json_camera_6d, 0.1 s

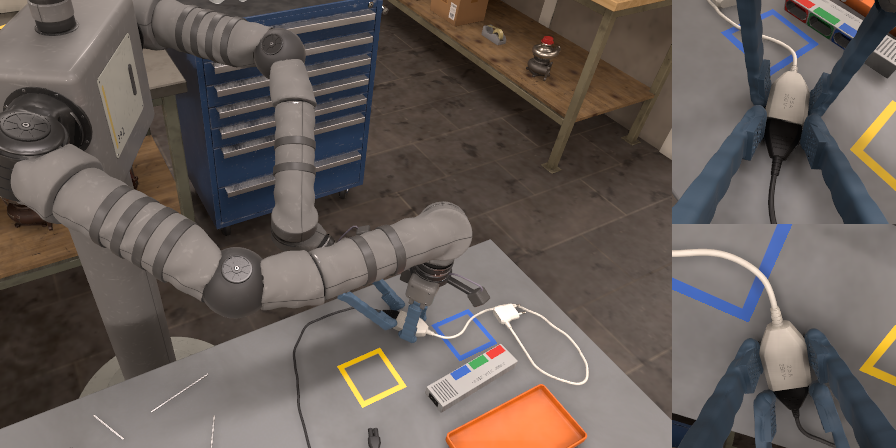R 146 187 1081, -10 71 70, -44 60 -67, 38. L 104 168 1090, 72 66 20, -38 62 -69, 32. Camera 1747, 5 -73 -69
{"right": {"position": [0.146, 0.187, 1.081], "rotation": [0.893, 0.371, -0.254, -0.439, 0.598, -0.671], "gripper": 0.038}, "left": {"position": [0.104, 0.168, 1.090], "rotation": [0.581, -0.423, -0.696, -0.377, 0.618, -0.690], "gripper": 0.032}}

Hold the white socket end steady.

{"right": {"position": [0.144, 0.187, 1.082], "rotation": [0.893, 0.375, -0.249, -0.439, 0.601, -0.668], "gripper": 0.053}, "left": {"position": [0.107, 0.168, 1.089], "rotation": [0.578, -0.430, -0.693, -0.373, 0.616, -0.694], "gripper": 0.047}}
